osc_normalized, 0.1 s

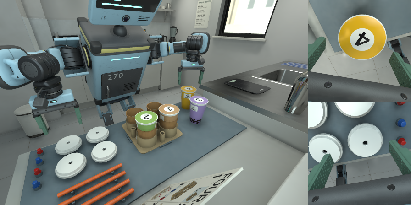R 379 -356 139, 0 0 -100, -5 -100 0, 94. L 389 282 173, 1 0 -100, -54 -84 -1, 108. Base. Camera 883 -322 446, -71 51 -48, 58 82 1

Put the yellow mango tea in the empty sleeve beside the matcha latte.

[0.000, 0.000, 0.000, 0.000, 0.000, 0.000, -0.71, 0.014, -0.012, -0.075, 0.000, 0.000, 0.000, -0.96, 0.000, 0.000, 0.000]
